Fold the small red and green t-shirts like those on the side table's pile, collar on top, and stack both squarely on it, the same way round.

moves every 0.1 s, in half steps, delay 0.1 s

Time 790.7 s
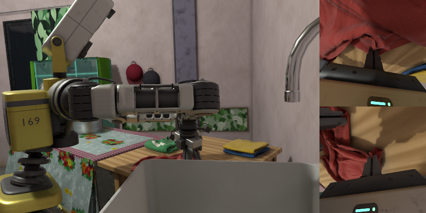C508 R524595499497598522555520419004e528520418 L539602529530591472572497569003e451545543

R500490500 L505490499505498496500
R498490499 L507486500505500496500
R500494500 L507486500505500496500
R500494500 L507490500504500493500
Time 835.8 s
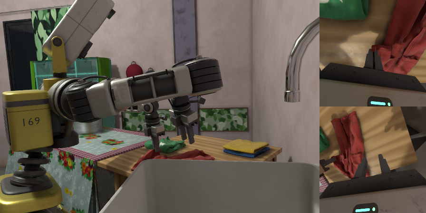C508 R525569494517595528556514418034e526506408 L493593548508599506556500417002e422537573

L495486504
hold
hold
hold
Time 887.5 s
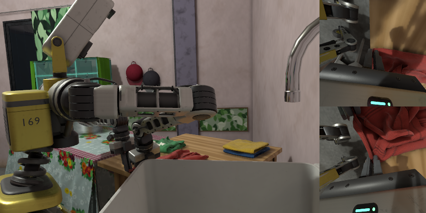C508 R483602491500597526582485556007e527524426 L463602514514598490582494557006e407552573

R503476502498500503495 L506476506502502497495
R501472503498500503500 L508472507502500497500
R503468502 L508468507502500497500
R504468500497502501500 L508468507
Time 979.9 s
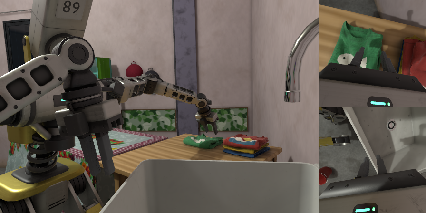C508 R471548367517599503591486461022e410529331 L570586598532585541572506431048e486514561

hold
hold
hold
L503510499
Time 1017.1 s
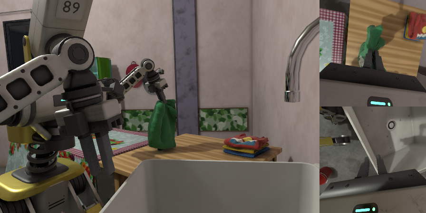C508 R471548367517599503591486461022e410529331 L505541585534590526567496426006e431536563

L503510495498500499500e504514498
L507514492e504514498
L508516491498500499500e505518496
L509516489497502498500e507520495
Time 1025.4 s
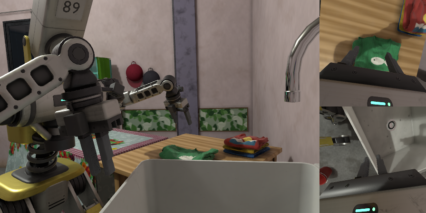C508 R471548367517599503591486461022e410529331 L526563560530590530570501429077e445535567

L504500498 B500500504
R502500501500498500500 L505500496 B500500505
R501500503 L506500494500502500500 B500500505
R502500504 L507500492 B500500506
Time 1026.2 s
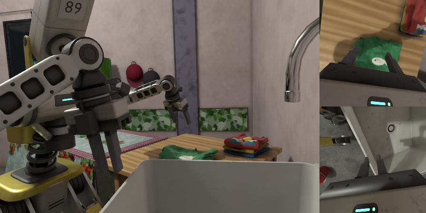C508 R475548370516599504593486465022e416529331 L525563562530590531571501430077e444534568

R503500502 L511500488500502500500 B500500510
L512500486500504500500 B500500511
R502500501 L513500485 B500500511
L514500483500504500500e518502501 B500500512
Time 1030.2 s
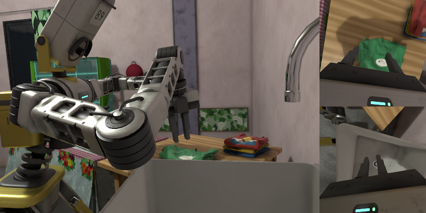C508 R513548423511599513596486526022e486529357 L521563566528590532574501433077e442512583

R499500502 L538500462500510500500 B500500525
L538500462500510500500 B500500525
R500500500 L537500459500510500500 B500500525
L536500461498510499500 B500500525
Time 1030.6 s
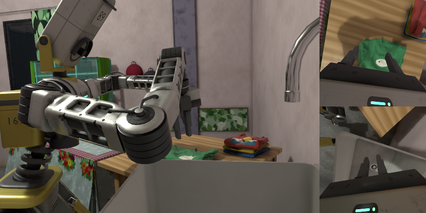C508 R515548431510599513593486533022e493529363 L521563566528590532574501433077e442510582

L537500464498510499500 B500500525
L537500464500510500500 B500500525
L538500462500510500500e541488482 B500500524
R501500498 L538500462500510500500 B500500524
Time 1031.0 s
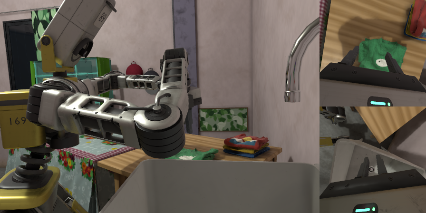C508 R517548439509599514591486540022e500529370 L521563567528591532574501433077e441509581

L538500462500510500500 B500500524
L535500463500510500500 B500500523
R498500499 L534500464500510500500 B500500523
L534500464500510500500 B500500523
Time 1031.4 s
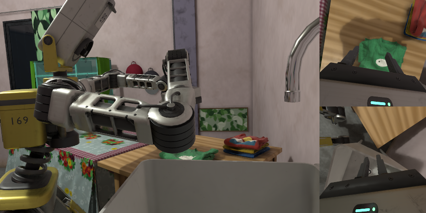C508 R518548447508599515587486547022e506529376 L521564566528591532574501433077e440507579

L534500464500510500500 B500500522
R501500498 L536498465501508498500 B500500522
L533500466501508498500 B500500522
L532500468500508500500e532494481 B500500521
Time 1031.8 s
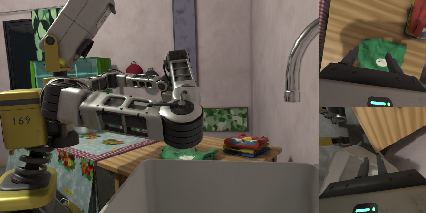C508 R518548454507599515584486552022e511529382 L521563566528590532574501433077e440507577

R498500499500502500500 L532500468500510500500e533490480 B500500520
R499500497 L532498468500510500500e529496482 B500500520
L532500468498508499500e532500481 B500500520
R501500498 L530500469498506499500 B500500519
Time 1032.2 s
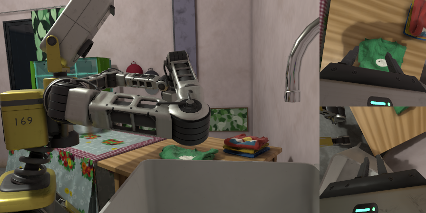C508 R518548460506599516581486557022e515529388 L521563566528590532573501432077e439506575

L529500470500508500500 B500500518
L529500470500508500500 B500500518
R501500498 L528500472500508500500 B500500518
L527500474500506500500 B500500517
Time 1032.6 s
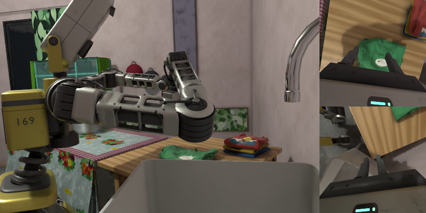C508 R518548466505599516578486561022e519529394 L521563566528591532574501432077e438506573

R499500497 L527500474500506500500 B500500516
R499500497500502500500 L527500474500508500500 B500500515
L524500475500508500500 B500500515
R501500498 L523500476500506500500 B500500514
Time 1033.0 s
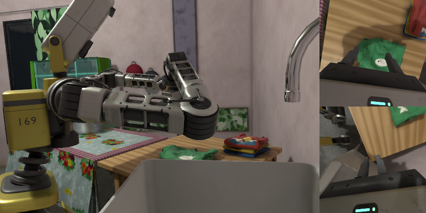C508 R517548470504599516575486565022e522529399 L522563565528591532573501432077e438507570

L523500476500506500500 B500500514
R499500497 L522500478501506498500 B500500513
R499500497 L521500480501506498500 B500500512
R500500496 L520500481500504500500 B500500511
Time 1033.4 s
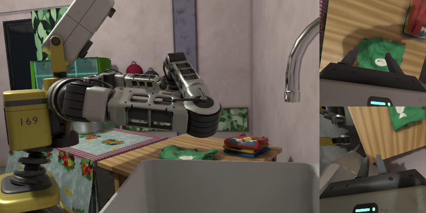C508 R516548475504599516572486568022e524529403 L522563565529590532573501432077e437507568

R502500497500502500500 L518500480500504500500 B500500511
L517500482500504500500 B500500510
R501500498 L516500484500504500500 B500500509
L516500484500504500500 B500500508
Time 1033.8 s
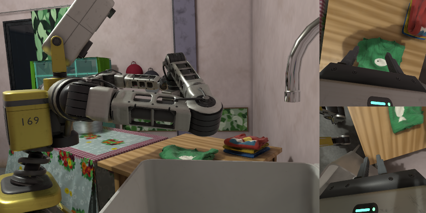C508 R516548477503599516571486569022e526529407 L523563565529590532573501432077e438508566

R499500497 L513500485500504500500 B500500508
R499500497 L511500488500504500500e509496492 B500500507
L511500488e510492490 B500500506
R502500497500502500500 L511500488500502500500 B500500505
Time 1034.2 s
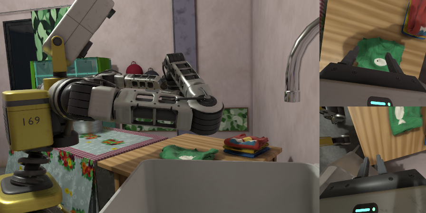C508 R515548480503599516569486571022e527529409 L523563564529590531573501431077e438507564

L509500492500502500500 B500500504
R499500497 L507500492500504500500 B500500504
R499500497 L507500492 B500500503
L506500494 B500500502
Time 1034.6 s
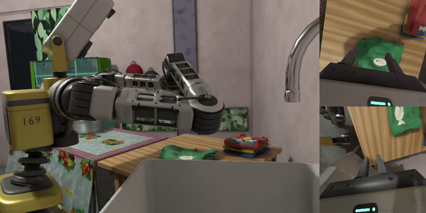C508 R515548480503599516569486571022e527529410 L524563564529590531572501431077e438507564

R501500498 L506500494
R502500497
R502500497500502500500 L502500497500502500500
hold
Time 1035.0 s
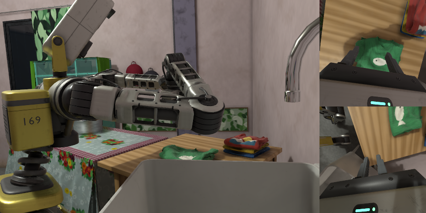C508 R515548480503599516568486572022e527529409 L524563563529590531572501431077e439507563

L503500499
hold
hold
R502500504500502500500 L500500500500500500496
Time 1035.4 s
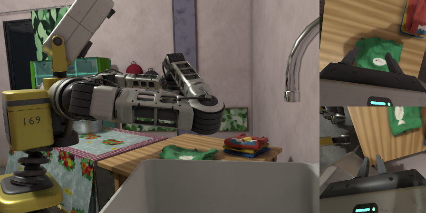C508 R515548480503599516569486571022e527529409 L525563563529590531571501430077e439507563

R517502519505512503500e502486497 L499500502499500497500
R532502537509522505503e504474498 L500502504499500495496
R539502545511528504500e503468502 L501502505499500495500
R540504546511528504500e502482508 L501502505499500495497
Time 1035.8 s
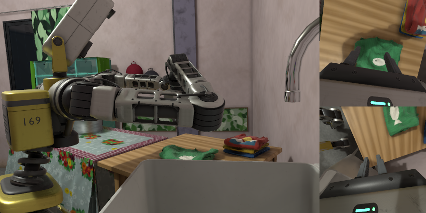C508 R519549484503598519575485564025e528526409 L525564563531590531571499430069e438508564

R540506544513528505500e501496514 L502504504500500493500
R537510544513528505500e501504514 L502506504501500494496
R537510544511528504500e501508519 L501506505500500496500
R535508543511528504503 L503502506499500495496
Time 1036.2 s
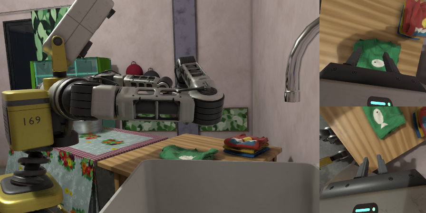C508 R527550494504596527588484545025e528524412 L525565564535589530571496430062e436509565

R533510542513528505500 L504504505499500495500
R534512541513528505500 L504506505500500493497
R534514541511528504500 L504508505500500493500
R533514540511528504500 L504508505499500495497
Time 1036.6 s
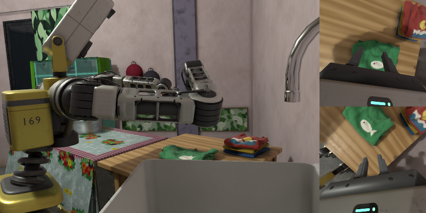C508 R535552503506594534596484524028e528527417 L526565565539587530571492430055e435510566

R531514539511528504500 L506506506500500496500
R529516538511528504503 L506506506
R529516538511528504500 L506508506501500498500
R530516536511528504500 L509510505502500497495
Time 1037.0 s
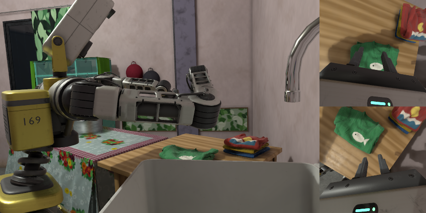C508 R542556511511591540599487502031e528529422 L527567566542586530571490430052e434511567

R527516537513526505500 L509510505
R526516536513528505500 L509512505499500497500
R527516534511528504500 L509512505499500497500
R527516534511528504504 L510512506502498497496
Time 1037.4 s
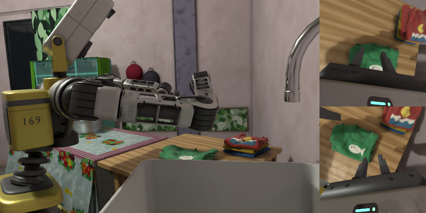C508 R548559519516588545598492481031e527531426 L529569567543585530571489430047e435513566

R525518533511524504500 L510512506502498497500
R523520532510520503504 L511514504501500498497
R521522531507520504500 L513516505501500498500
R520522533507520504500 L513518505502500497500
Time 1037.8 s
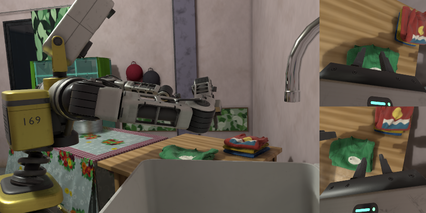C508 R554563526522585548593497463037e525534432 L531572568545584531571488431040e437515565

R521526531510520503500 L512518507
R520528530510520503504 L515516506500500496495
R519530527508520502500 L516518505
R518530529508520502500 L515518506501500498500
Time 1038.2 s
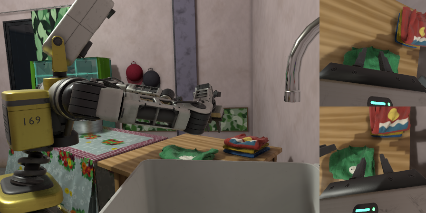C508 R558569533527583550586503449041e523536438 L534576570547582532571487431035e438517564

R518532529510520503500 L517518507502500497500
R516532528509520505504 L516520505502500497496
R516534525507520504500 L518520506
R514532524508518502500 L517518507501498498500
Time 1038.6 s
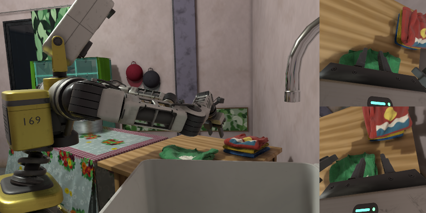C508 R562576539532580550577509437045e520539444 L538580571549581532570486430031e441521562

R508520514504512500500 L510512503499500497500
hold
R500498500
hold
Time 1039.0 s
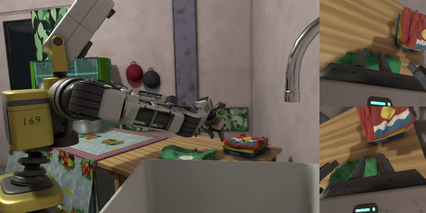C508 R564580542536579550571512430045e518540448 L540583572549581533570485431031e442523560

R500500500502500501497 L500502500
R497508505 L503512502
R498518508502500504500 L506522506
R497524510502500504500 L506526506
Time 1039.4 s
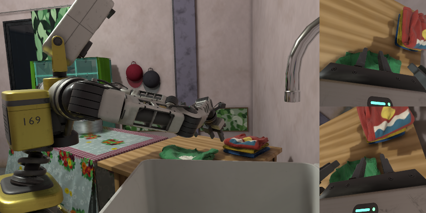C508 R564581543536579550571512430042e518541448 L540583572550581533570485430031e443523560

R499524506502500504496 L505526503
R497524505503500502500 L503526502
R498524503503500502500 L503528502
R498524503 L502528501
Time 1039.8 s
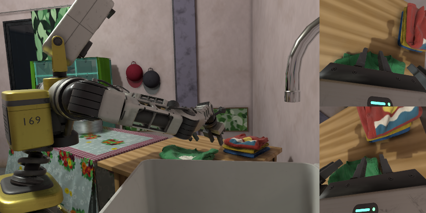C508 R564586544533579552570516431038e516543450 L541589573549581532570485431031e444527558

R499524502 L500528500
R499526502 L500528500
R500528500 L500528500
R500530500 L498530499
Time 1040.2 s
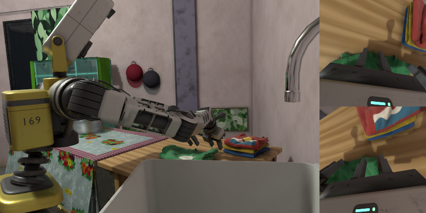C508 R563591545533578553570517431038e515545451 L542595573550581533570485430031e445531556

R500526500 L498528499
R500516500 L500518500
hold
R500500500
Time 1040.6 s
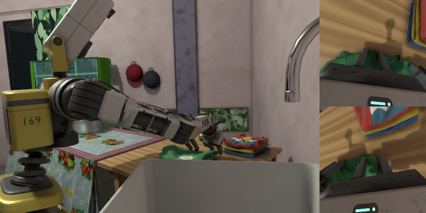C508 R563597545533578553570517431038e514547451 L541601573549581532570485430031e446534554

hold
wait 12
R500506500 L499502497
R500510500500500500491 L499504497500500500492e505494499
R499510502
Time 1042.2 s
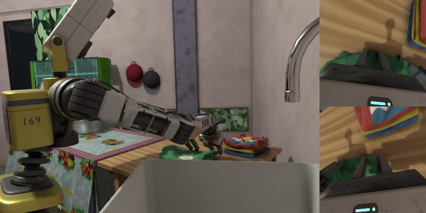C508 R563597545533578553570517431038e514547452 L541601573550581533570485430031e446534554

R499506502500500500489 L501500498500500500493
R496502502
R495502504500500500491 L500502500500500500493
R494502506
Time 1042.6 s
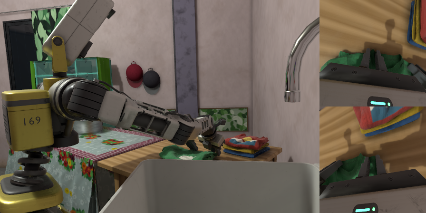C508 R563598545533578553570517431019e513547452 L541601572550581533570485431016e446533554

R495502504500500500495 L500502500500500500495
R496500502
R496500502
hold
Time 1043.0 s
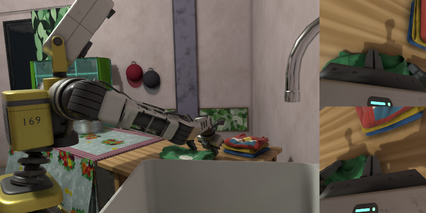C508 R562599546533578553570517431004e513547453 L541601573550580533570485431003e446533554

hold
R500500500500500500490 L500500500500500500490
hold
R500496500 L500496500
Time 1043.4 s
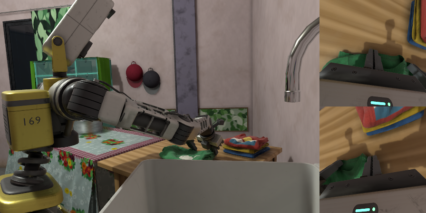C508 R562599546533578553570517431003e513547453 L541601572550580533570485431002e446533554

R501494498 L500492500
R502488497 L500486500
R502482497 L498482499
R504476498 L498474499
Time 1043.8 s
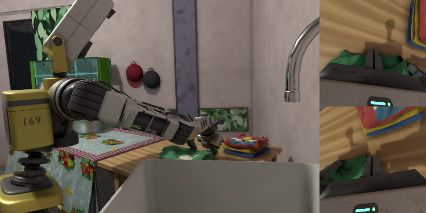C508 R562597546533578553570517431003e513547452 L541600572550580533570485431002e446532555

R504472498 L498470499
R503470495 L499466497
R501470494 L498466499
R502480497 L498478499
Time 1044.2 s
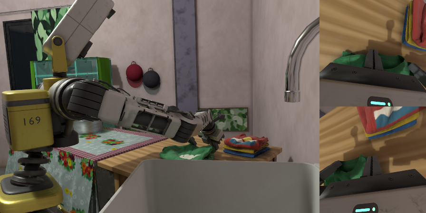C508 R562591545533578553570517431003e515545450 L541594572550580533570485430002e445529557

L500492500
R500500500
L500500500
R500500500
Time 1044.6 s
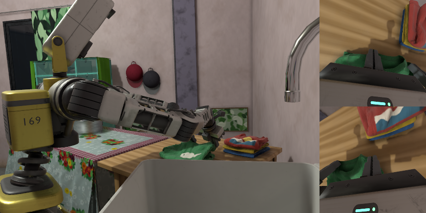C508 R563589545533578553570517431003e516544450 L541591572550580533570485431002e444527558

hold
hold
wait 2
Re504490500
Re511478497
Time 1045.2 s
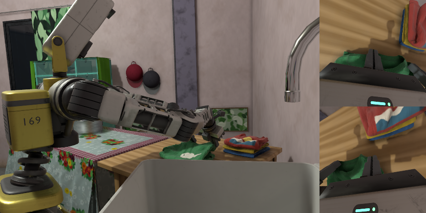C508 R563589545533578553570517431003e516544450 L541591572550580533570485431002e444527558

Re514470496
Re513468498
Re510466499
Re509466501
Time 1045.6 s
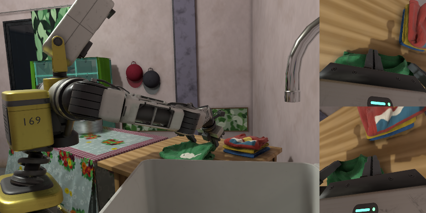C508 R563589545533578553570517431003e518538449 L541591572550580533570485431002e444527558

Re507464504
Re504466505
Re502466504
Re501464510
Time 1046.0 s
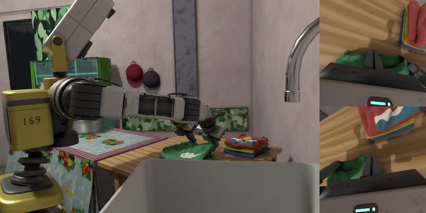C508 R563589545533578553570517431003e520531450 L541591572550580533570485431002e444527558

Re499468509
Re498472508
hold
hold
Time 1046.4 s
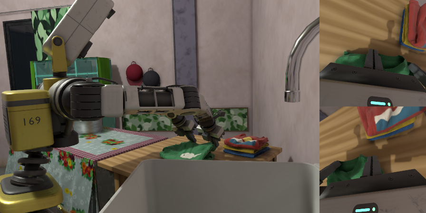C508 R563589545533578553570517431003e520524452 L541591572550580533570485431002e444527558

hold
hold
hold
R500492500498500503500 L500492500499500502500
R498486499497498505500 L498484499496500502500
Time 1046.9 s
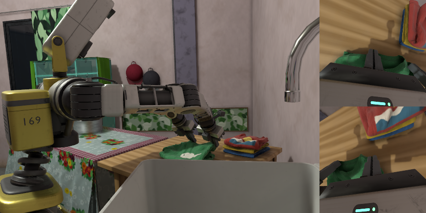C508 R563589545533579552570517431003e520524452 L541591572550581532570485431002e444527558

R499480497495498504500 L499478497495502504500
R498478496495500504500 L498478496494502506500
R496478495494500506500 L496474495494500506500
R494478494494498506500 L492474493494500506500
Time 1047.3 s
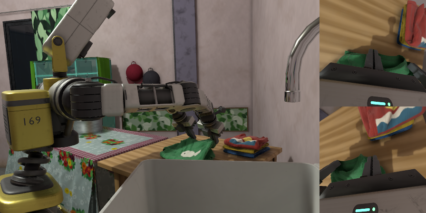C508 R562584544529581550570517431003e520522452 L540586571547583529570485431002e444525558

R492476493494498506500 L491472492494502506500
R490474490493498508500 L488472489493502505500
R487474486493498508500 L485472487493502505500
R485474482493498508500 L484472484492502507500
